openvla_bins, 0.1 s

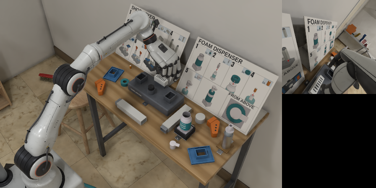R 123 -93 1500, 2 70 71, 82 39 -41, 48, tips 21 18 176, 21 114 178, 9 62 105, -14 57 93, -30 56 84. Base. Camera 1966, -3 -69 -72

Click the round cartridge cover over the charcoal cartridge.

137 135 121 128 117 118 75 129 138 127 129 118 127 128 128 126 128 128 126 128 128 127 128 128 128
